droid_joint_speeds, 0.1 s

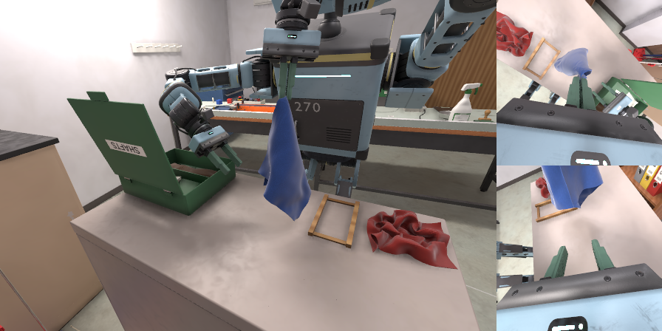R joints 111 63 -99 113 123 -42 -55, 466 -163 140, 8 76 -64, 99 -10 0, 46. L joints 148 12 -95 95 107 -88 108, 465 -7 339, 25 1 -97, 42 -90 10, 3. Torso joints 419. Base. Camera 943 169 420, -78 -45 -44, -48 88 -5

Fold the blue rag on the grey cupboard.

[0.30, -0.20, -0.26, 0.36, -0.84, 0.49, 1.24, 0.61, 0.00, 0.01, 0.00, 0.01, 0.00, 0.00, 0.00, 0.95, 0.000, 0.000, 0.000, 0.00]
